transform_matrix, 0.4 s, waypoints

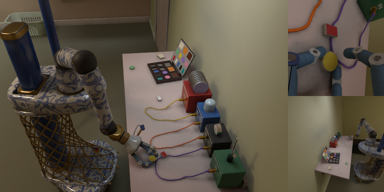R 527 -310 24, 83 -15 -54, 11 -90 43, 36, tips 0 -28 146, 20 12 145, -22 15 147. Base. Camera 573 -1028 1002, -9 76 -65, 99 12 0
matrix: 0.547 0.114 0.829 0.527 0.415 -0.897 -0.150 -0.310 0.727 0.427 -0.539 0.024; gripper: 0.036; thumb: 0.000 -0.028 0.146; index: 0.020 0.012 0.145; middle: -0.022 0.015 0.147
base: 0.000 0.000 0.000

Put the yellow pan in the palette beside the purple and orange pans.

matrix: 0.544 0.122 0.830 0.533 0.420 -0.896 -0.143 -0.298 0.726 0.427 -0.539 0.037; gripper: 0.034; thumb: 0.000 -0.026 0.146; index: 0.022 0.012 0.146; middle: -0.022 0.011 0.145
